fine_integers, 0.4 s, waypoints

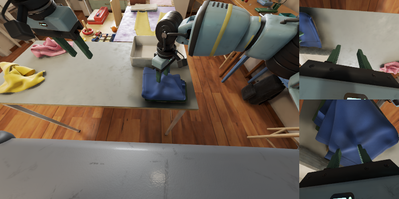R 549 -46 66, 0 0 -100, -79 61 0, 50. L 498 245 218, 17 -4 -98, 17 99 -1, 50. Base. Camera 203 2 427, 51 2 -86, 4 -100 0
54919,-4646,6650,13827,-28202,54,4983,49827,24511,21818,2493,29560,-424,5024,0,0,0

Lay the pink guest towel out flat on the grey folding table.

52724,-5676,17777,6777,-30686,113,4983,49791,24514,21844,2493,29555,-424,5024,-1,22,0
